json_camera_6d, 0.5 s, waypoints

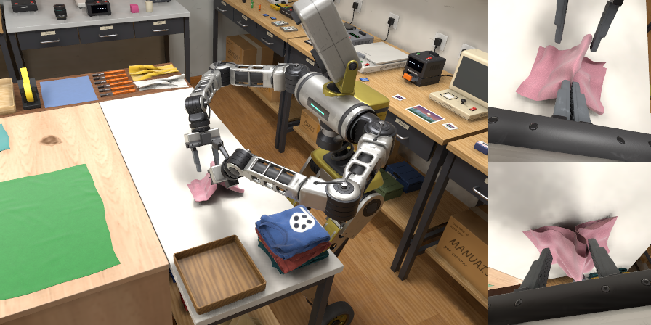R -122 13 1424, 18 97 13, 90 -22 38, 56. L -78 51 1343, -32 25 91, 90 -22 38, 2. Base. Camera 1767, 5 -81 -58
{"right": {"position": [-0.122, 0.013, 1.424], "rotation": [-0.402, -0.047, 0.914, 0.897, -0.220, 0.383], "gripper": 0.056}, "left": {"position": [-0.078, 0.051, 1.343], "rotation": [-0.298, -0.943, 0.150, 0.898, -0.223, 0.380], "gripper": 0.002}, "base": [0.000, 0.000, 0.000]}

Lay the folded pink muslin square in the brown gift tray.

{"right": {"position": [-0.112, 0.014, 1.428], "rotation": [-0.405, -0.061, 0.912, 0.897, -0.219, 0.384], "gripper": 0.050}, "left": {"position": [-0.078, 0.052, 1.343], "rotation": [-0.299, -0.942, 0.151, 0.897, -0.224, 0.380], "gripper": 0.000}, "base": [0.000, 0.000, 0.000]}
